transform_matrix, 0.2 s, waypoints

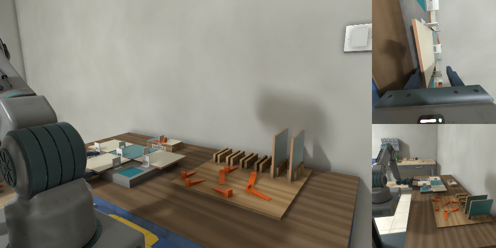R 362 326 877, 99 0 -15, 15 0 99, 63. Base. Camera -132 -457 1202, 78 59 -21, 60 -80 -2
matrix: 0.002 0.154 0.988 0.362 1.000 -0.003 -0.002 0.326 0.003 0.988 -0.154 0.877; gripper: 0.063
base: 0.000 0.000 0.000

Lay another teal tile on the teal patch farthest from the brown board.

matrix: 0.002 0.145 0.989 0.344 1.000 0.007 -0.003 0.326 -0.007 0.989 -0.145 0.877
